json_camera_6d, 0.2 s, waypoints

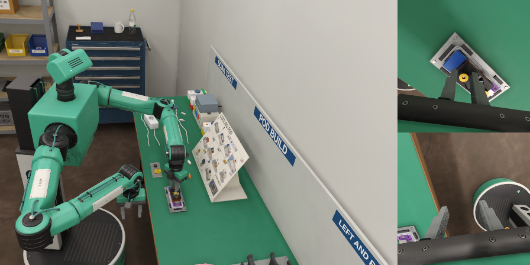R -278 339 1383, -9 84 54, -97 5 -24, 55. L -118 266 1630, -9 84 54, 74 42 -53, 23. Base. Camera 1167, 10 -84 -54
{"right": {"position": [-0.278, 0.339, 1.383], "rotation": [0.233, 0.541, -0.808, -0.968, 0.053, -0.243], "gripper": 0.055}, "left": {"position": [-0.118, 0.266, 1.630], "rotation": [0.670, -0.347, 0.656, 0.737, 0.421, -0.529], "gripper": 0.023}, "base": [0.000, 0.000, 0.000]}

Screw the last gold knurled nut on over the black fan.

{"right": {"position": [-0.278, 0.339, 1.383], "rotation": [0.230, 0.544, -0.807, -0.968, 0.045, -0.246], "gripper": 0.055}, "left": {"position": [-0.117, 0.266, 1.630], "rotation": [0.329, -0.485, 0.810, 0.940, 0.253, -0.230], "gripper": 0.023}, "base": [0.000, 0.000, -0.001]}
